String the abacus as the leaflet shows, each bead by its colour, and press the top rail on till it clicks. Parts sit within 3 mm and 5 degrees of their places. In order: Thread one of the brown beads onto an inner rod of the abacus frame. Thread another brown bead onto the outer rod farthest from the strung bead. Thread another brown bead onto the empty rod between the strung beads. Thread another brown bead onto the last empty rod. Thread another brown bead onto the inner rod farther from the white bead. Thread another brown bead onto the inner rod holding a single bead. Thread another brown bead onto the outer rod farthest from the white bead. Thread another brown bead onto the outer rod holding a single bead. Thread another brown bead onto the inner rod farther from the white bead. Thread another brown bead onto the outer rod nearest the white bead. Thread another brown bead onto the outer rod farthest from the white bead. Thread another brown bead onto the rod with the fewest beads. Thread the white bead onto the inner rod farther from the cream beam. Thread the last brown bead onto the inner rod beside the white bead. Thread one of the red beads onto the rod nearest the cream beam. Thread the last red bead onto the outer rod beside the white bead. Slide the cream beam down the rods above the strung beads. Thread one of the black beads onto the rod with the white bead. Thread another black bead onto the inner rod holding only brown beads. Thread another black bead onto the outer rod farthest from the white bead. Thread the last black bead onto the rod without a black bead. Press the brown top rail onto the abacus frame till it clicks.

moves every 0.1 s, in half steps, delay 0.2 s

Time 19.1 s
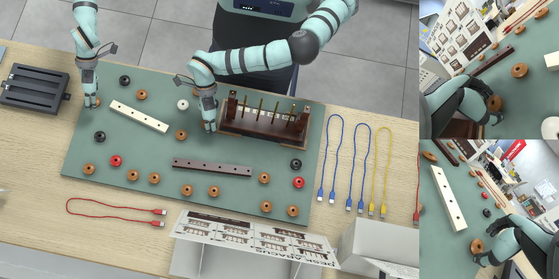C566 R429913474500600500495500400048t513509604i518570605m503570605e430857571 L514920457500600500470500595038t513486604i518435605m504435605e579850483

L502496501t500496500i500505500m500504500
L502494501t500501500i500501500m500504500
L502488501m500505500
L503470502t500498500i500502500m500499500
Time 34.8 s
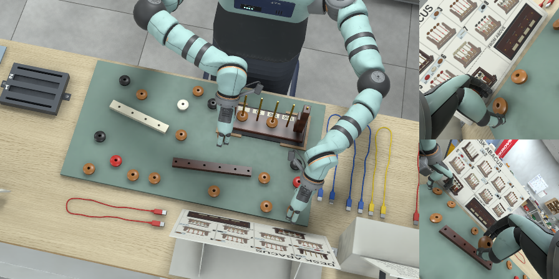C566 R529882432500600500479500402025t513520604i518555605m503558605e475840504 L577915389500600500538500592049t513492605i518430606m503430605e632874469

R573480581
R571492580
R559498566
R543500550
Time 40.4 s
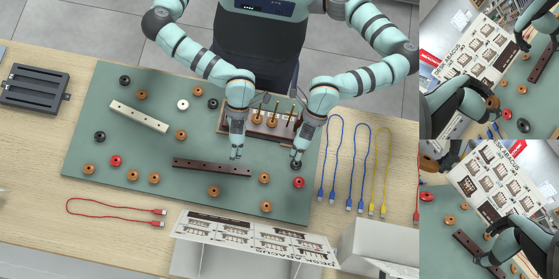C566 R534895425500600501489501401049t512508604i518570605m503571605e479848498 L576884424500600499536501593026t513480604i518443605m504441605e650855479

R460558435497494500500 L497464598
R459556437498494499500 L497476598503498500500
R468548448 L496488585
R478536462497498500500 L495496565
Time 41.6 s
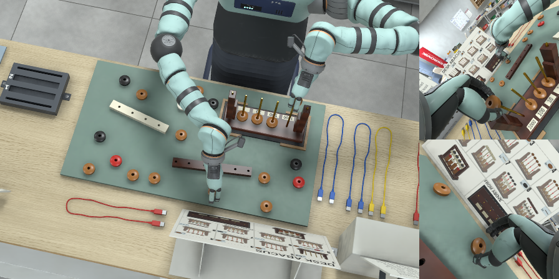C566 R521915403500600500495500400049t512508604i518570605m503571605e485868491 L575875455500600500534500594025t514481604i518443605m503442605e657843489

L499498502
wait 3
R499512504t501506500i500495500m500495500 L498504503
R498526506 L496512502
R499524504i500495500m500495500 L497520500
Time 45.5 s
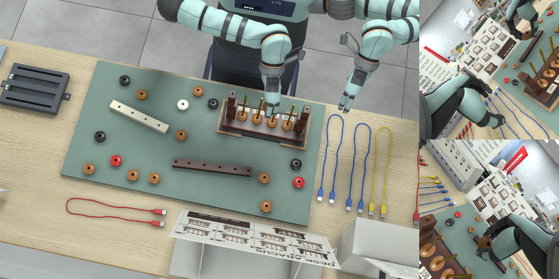C566 R559873450500600499494500400025t513520604i518555605m503559605e490832504 L611869454499600500535501594049t512492604i518430605m503430605e679850511

R512510521
R501502508
L498496503
hold
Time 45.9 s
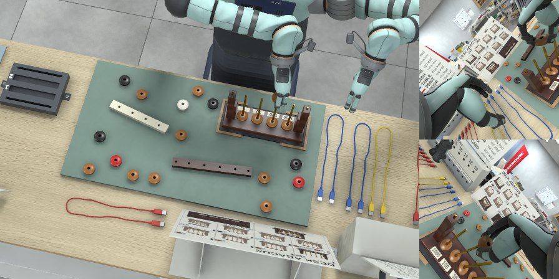C566 R565876457500600500493500400025t513520604i518555605m503559605e495829505 L613867453500600500534500594049t512492604i518430605m503430605e680850512

R500498503
R502504501
R502510501
R500518503
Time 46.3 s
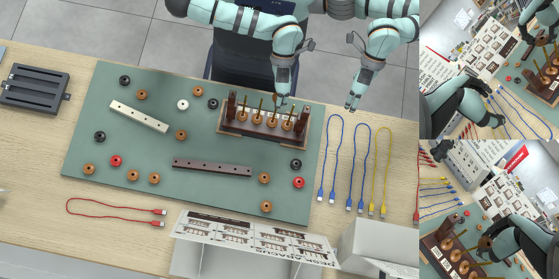C566 R565876457500600500493500400025t513520604i518555605m503559605e495829505 L613867453500600500534500594049t512492604i518430605m503430605e680850513

R500524503
R499536502
R498548503
R498558503
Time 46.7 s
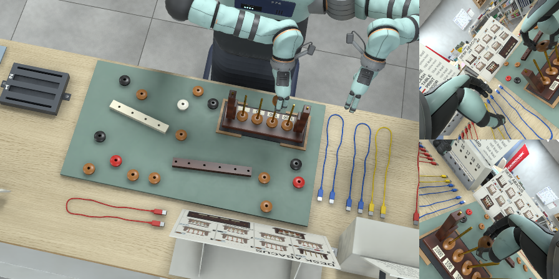C566 R566881457500600500493500400025t513520604i518555605m503559605e496831504 L613867453500600500534500594049t512492604i518430605m503430605e680850512

R498560503
R498550503
R498534503
R499514502
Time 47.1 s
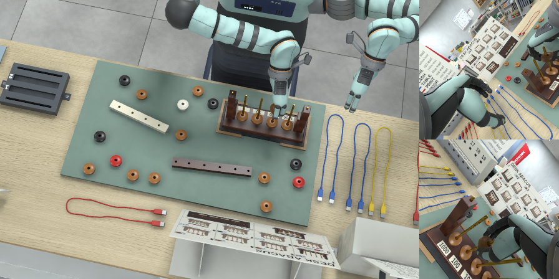C566 R566894457500600500493500400024t513520604i518555605m503559605e496836501 L613867453500600500534500594049t512492604i518430605m503430605e680850512

R499502502
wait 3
R498496503
Rt500508498i500495499m500496499 L494500498
R498498503t500499500i500499500m500499500 L485508490500502500500
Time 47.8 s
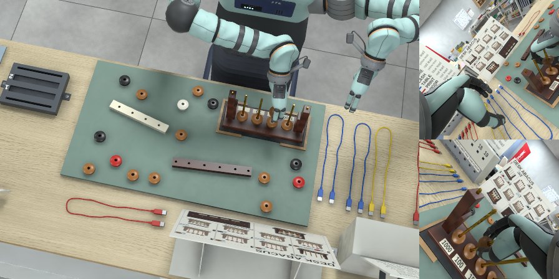C566 R566898457500600500493500400024t513520604i518555605m503559605e496838499 L613867453500600500534500594049t512492604i518430605m503430605e680850513

Ri500501500m500501500 L478514479
Rt500499500i500502500m500502500 L471520472500504500500
Rt500499500i500502500m500502500 L465526466
R499492502t500497500i500503500m500503500 L458532458500504500500e472502456
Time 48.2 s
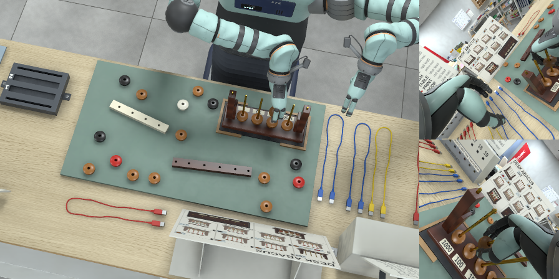C566 R566898457500600500493500400027t513518605i518556605m503559606e496838499 L610870450500600500535500594049t512492604i518430605m503430605e678850509

R499480502t500492500i500510500m500508500 L453536452498506499500
R498462503t500491500i500512500m501509500 L451538448497506500500
R498438503 L449538447499506502500
R498412503 L448540449
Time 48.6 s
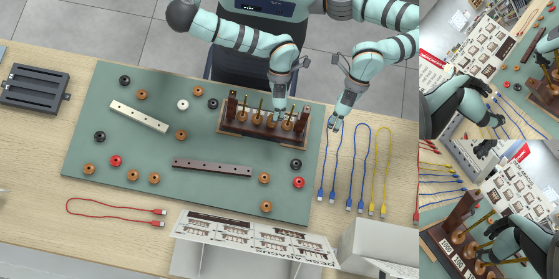C566 R566896457500600500493500400035t513515605i518561606m503564606e496838500 L602877441501600501539499592049t512492604i518430605m503430605e672851500

R482408495 L448540449497504500500
R455424480i499500500 L448540446497506500500
R428454466 L445542442497506500500
R412488458 L444544441497506500500
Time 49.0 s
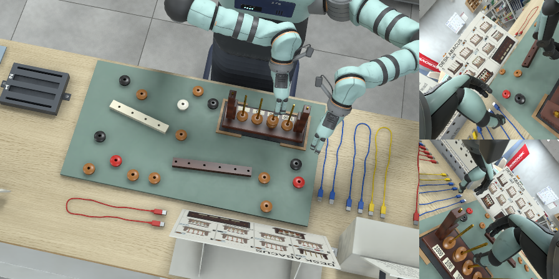C566 R564880456500600500493500400049t513508605i518570605m504570606e494831504 L591886429500600501542499591049t512492604i518430605m503430605e663854488

R408516457498498499500 L445544442497506500500
R410530458 L447544443497506500500
R413536461 L445544442497506500500
R416540460 L445544442497506500500
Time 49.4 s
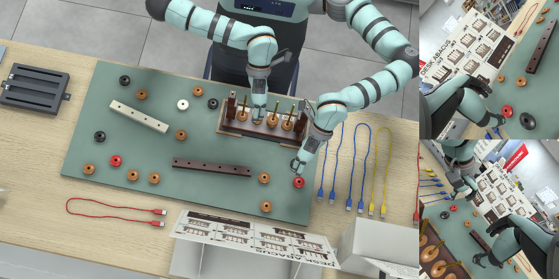C566 R547877447500600500494500400050t513508605i517570605m504571606e480834505 L579897415500600501547499589049t512492604i518430605m503430605e651861478

R416544460 L445542442497506500500
R417546461 L445544442497506500500
R417546461 L451538448497504500500
R416544460 L461530458497504500500
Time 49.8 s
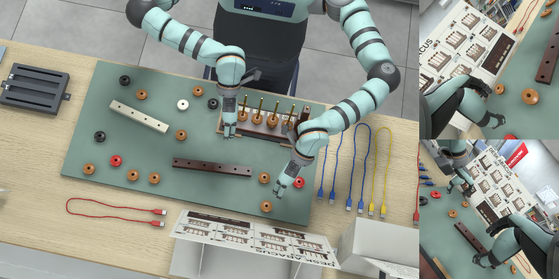C566 R528886438501600500495500400050t513508605i517570605m504571606e467844506 L567907402500600501551499586049t512492604i518430605m503430605e635868470

R417542461 L474518474
R419544462499498502500 L490506490
R418544460 L500498500
R418544460
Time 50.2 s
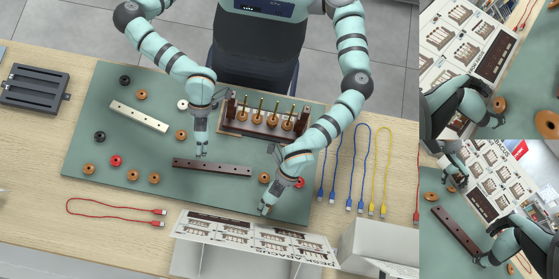C566 R509897428501600500495500400050t513508605i517570605m504571606e459854507 L558915392501600501554499584049t512492604i518430605m503430605e619874468

R418544460
R418546460
R427540465
R442530474e507526490
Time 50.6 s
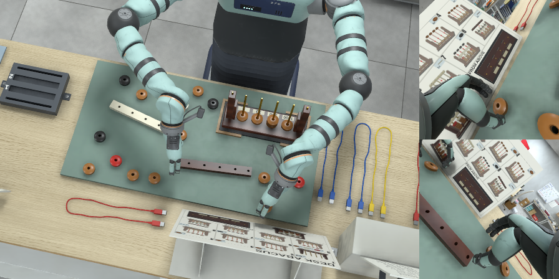C566 R490907419500600500496500400050t513508605i517570605m504571606e454863508 L558915392500600500553500584049t512492604i518430605m503430605e619875468

R464518485
R486504495
hold
hold
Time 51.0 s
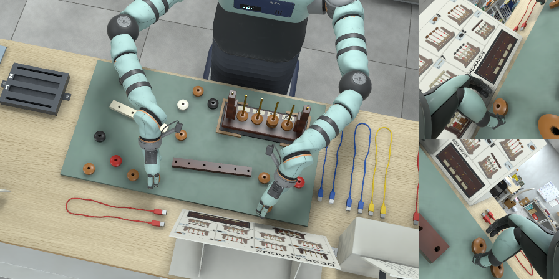C566 R477915413500600500496500400050t513508605i517570605m504571606e454868507 L558915392500600500553500584049t512492604i518430605m503430605e619874468

hold
R503496502
R504496501 L504496505
R506496502
hold
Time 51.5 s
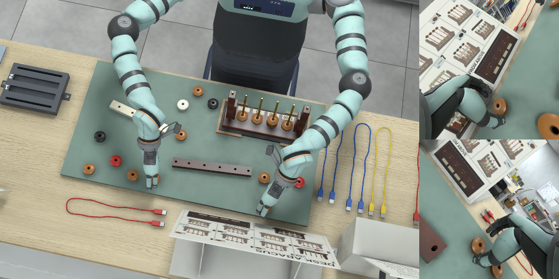C566 R477915412500600500495500400050t513508605i517570605m504571606e454869507 L558915392500600500553500584049t512492604i518430605m503430605e619874468

hold
hold
R503512502t500505500i500495500m500495500
R503526502
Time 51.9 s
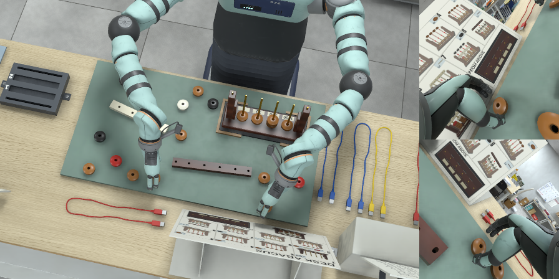C566 R477915412500600500495500400050t513508605i517570605m504571606e454869507 L558915392500600500553500585049t512492604i518430605m503430605e619874468

R502522504t500505500i500495500m500495500 L502496504
R500512503t500504500i500495500m500494500
R500504503t500504500i500495500m500494500
Rt500504500i500494500m500494500
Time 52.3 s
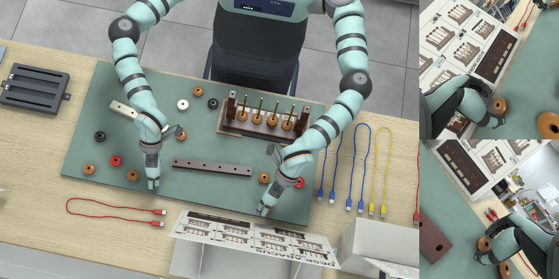C566 R478920412500600500495500400040t513513605i517565605m504565606e454871506 L558915392500600500553500585049t512492604i518430605m503430605e619874468

Rt500504500i500494500m500494500
Rt500501500i500494500m500499500
R500494503t500499500i500494500
R502488504t500507499i500497499m500497499
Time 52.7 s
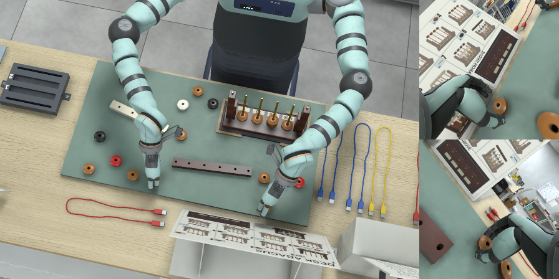C566 R478921412500600500495500400031t513516605i517558606m504559606e454871506 L558915392500600500553500585049t512492604i518430605m503430605e619874468

R504474505t501514497i500494498m500495498
R509456509t501513498i500496499
R533440523t501512498i500494499
R557432538i500493498m500495499
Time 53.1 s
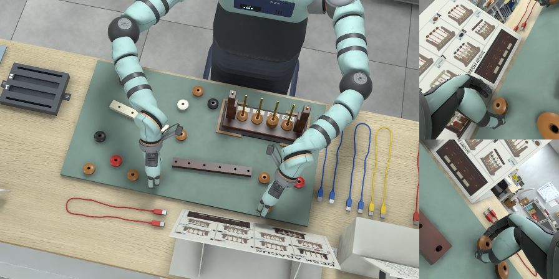C566 R478917412500600500495500400029t513516604i518557605m504559605e454870506 L558915392500600500553500584049t512492604i518430605m503430605e619874468

R571436545t500513497i500492497
R577442550t501514497i500491497m500494498e510456502
R581446552t501516496i499491497
R581448552t501517496i499490497
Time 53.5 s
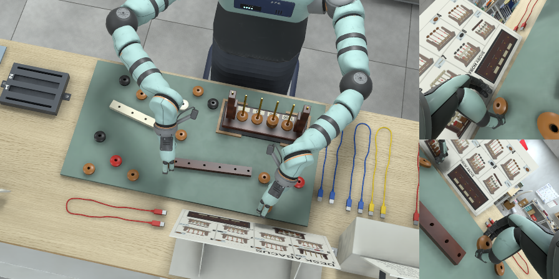C566 R490904420500600499495499400028t513517604i518557605m503558606e453862509 L558915392500600500553500585049t512492604i518430605m503430605e619874468

R582446550
R581446552503502500500
R581448552
R581448552
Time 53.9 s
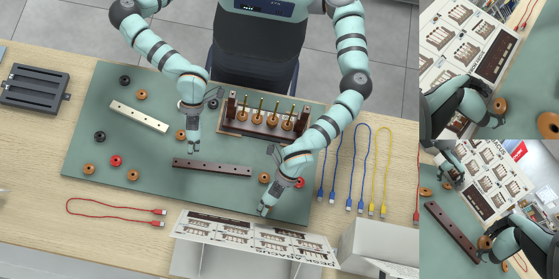C566 R508893431500600499495499400028t513517604i518557605m503558605e456852509 L558915392500600500553500585049t512492604i518430605m503430605e619874468

R581448552
R581450552
R582456553
R584464554
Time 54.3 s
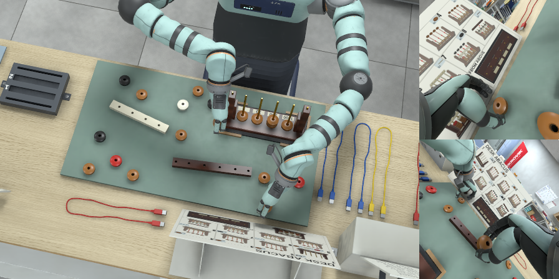C566 R526882442500600500494500400028t513517604i518557605m503558605e464843509 L558915392500600500553500584049t512492604i518430605m503430605e619874468

R587474557
R586482556
R571492545501502498500
R552498534
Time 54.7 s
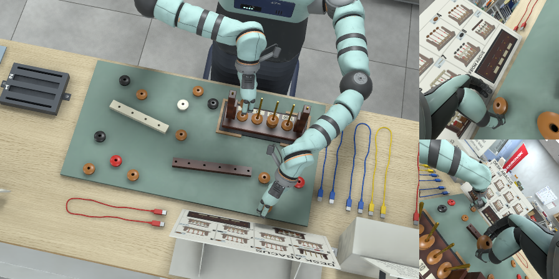C566 R544876453500600500494500400028t513517604i518557605m503558605e475833508 L558915392500600500553500584049t512492604i518430605m503430605e619874468

R528498520
hold
hold
hold
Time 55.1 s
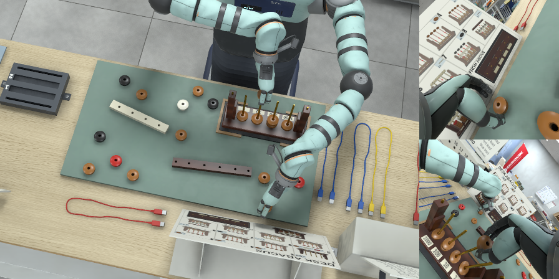C566 R554875459500600500493500400028t513517604i518557605m503558605e484829508 L559915392500600500553500585049t512492604i518430605m503430605e619874468

hold
hold
R498498503
R495498504
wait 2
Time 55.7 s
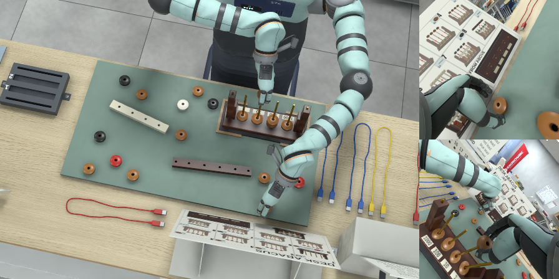C566 R554875459500600500493500400028t513517604i518557605m503558605e484829508 L558915392500600500553500585049t512492604i518430605m503430605e619874468

hold
R500504500 L499512504t500494500i500505500m500505500
R498514499 L499526504
R498520499 L499524504i500505500m500505500
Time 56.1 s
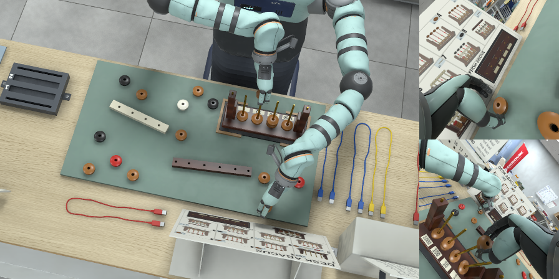C566 R553876459500600500493500400028t513517604i518557605m503558605e484829508 L558915392500600500553500585049t512492604i518430605m503430605e619874468

R500524500 L500514503t500496500i500505500m500505500
R500536503 L500504503t500496500i500505500m500505500
R499548504 L499498504t500496500i500505500m500505500
R498558503 Lt500496500i500505500m500505500
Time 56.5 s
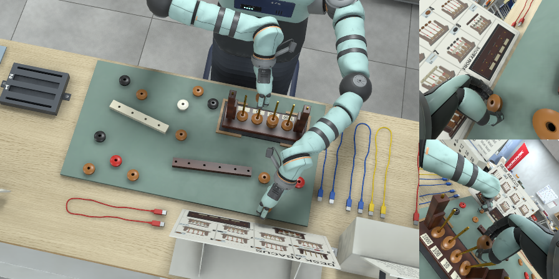C566 R553880459500600501493501400028t513517604i518557605m503558605e484831507 L558920392500600500553500585038t512486604i518436605m503436605e619877468

R499560502 Lt500496500i500505500m500505500
R499548502 Lt500501500i500499500m500505500
R499534502 Lt500496499i500502499m500500499
R499516502 Lt501489498i500506498m500501499
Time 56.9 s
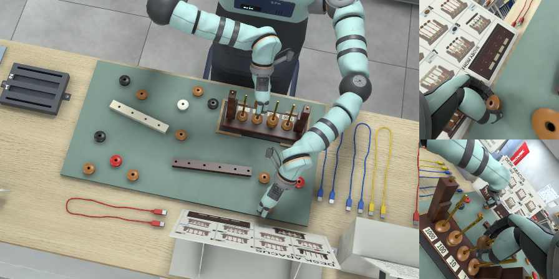C566 R553893459500600500493500400027t513517604i518557605m503558605e484836503 L558921392500600500553500585029t513483605i518441606m503442605e619877468

Lt501486497i500508498m500502499
Lt501489498
Lt501490498m500505499
Lt501490498i499508499
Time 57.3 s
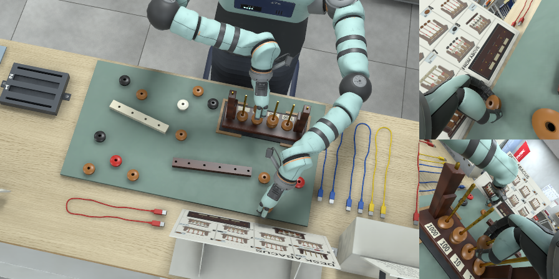C566 R553898459500600500493501400027t513517604i518557605m503558605e484838502 L558921392500600500553500585027t513481604i518442605m503441605e619877468

Lt500489498
hold
L498496503t500488498
Lt501487497
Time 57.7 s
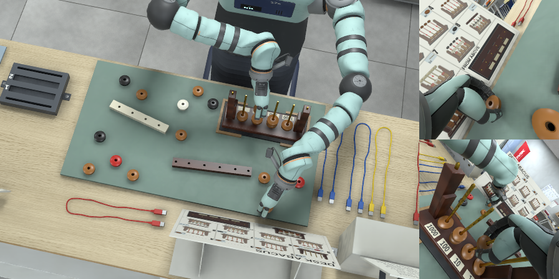C566 R553898459500600500493501400027t513517604i518557605m503558605e484838502 L558920392500600500553500585026t513481604i518443605m503442605e619877468

Li499508498m501505498
hold
Lt501487497
Rt500508499i500495499m501497500 L500494503t501486497
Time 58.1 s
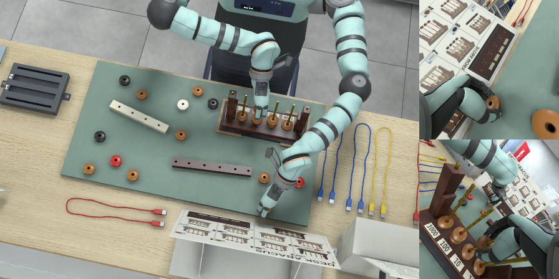C566 R553898459500600500493500400027t513517604i518556605m503558605e484838502 L558920392500600500553500584026t512481604i518443605m503442605e619877468

R499498502t501500500i500499500m500499500 L499488504i500509497
R499500502t500499500i500501500m500501500 L501482506
Rt500499500i500502500m500502500 L501480506t501485496
R499496502t500499500i500503500m500503500 L500476507m500506498
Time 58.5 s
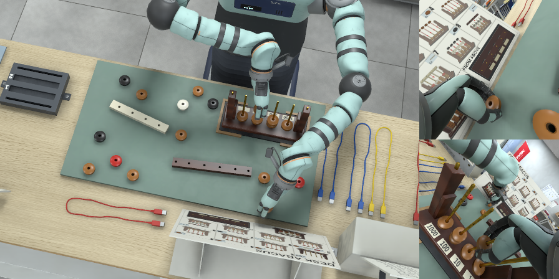C566 R553898459500600500493500400029t513516605i518557605m503558605e484838502 L558920392500600500553500584026t513481604i518443605m503442605e619877468

R499492502t500498500i500503500m500503500 L500472510e497484500
R499478504t499493500i500510500m500509500 L503466517
R499460504i500510500m500509500 L508458527
R499434504t499496500 L510454539
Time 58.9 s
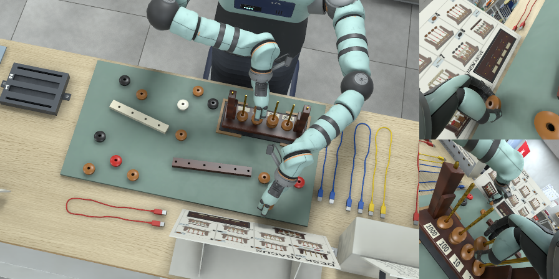C566 R553898458500600501493501400034t513514605i518560605m503561605e484838502 L558915393500600500553500585026t513481604i518443605m503442605e620874468

R498408503t500499500 L510452541502498501500
R477408508499498502500 L512452545
R444428517500496500500 L511454550500498500500
R415462523500494500500 L509454553
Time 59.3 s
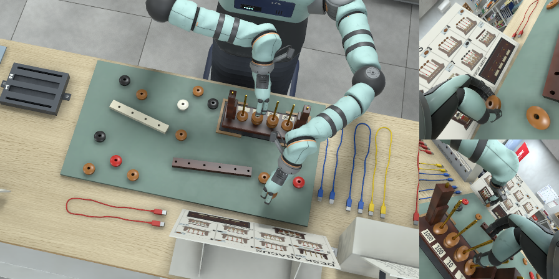C566 R553884459500600500493500400049t513508605i518569605m503570605e483832506 L560906399500600500553500585026t513481604i518443605m503442605e628868469

R400496527500494500500 L511454554503498500500
R397522528500494500500 L512452555503498500500
R400538527502494501500 L514450556501498498500
R404546525502494501500 L515448559501498498500
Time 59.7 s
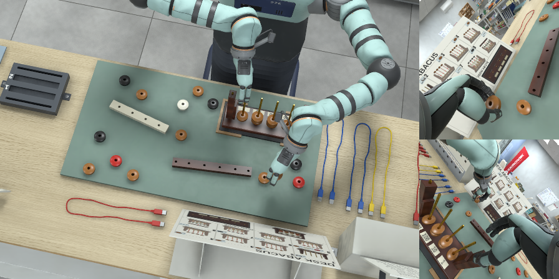C566 R537876463501600500497500400049t513508605i518570605m503570605e467831515 L563897410500600499552501586026t513481604i518443605m503442605e637862472

R406550526502494501500 L516448560502498501500
R406552526500494503500 L517450563502498501500e528466522
R408552526500494503500 L518454569503498500500e526462526
R409550524500496500500 L520458573503498500500
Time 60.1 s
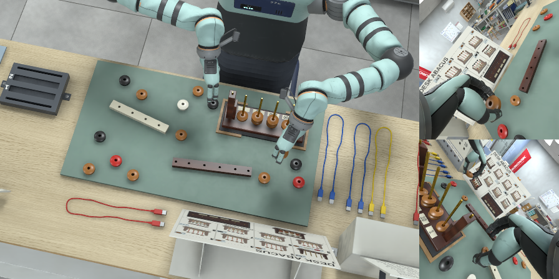C566 R515885468501600500502500400049t513508605i518570605m503570605e447841526 L566886423500600499550501587026t513481604i518443605m503442605e644855476

R409550524500496500500 L520464575501496498500
R408552526502494501500 L520472575
R408552526502494501500 L522480577503498500500
R408550523500494500500 L520486573
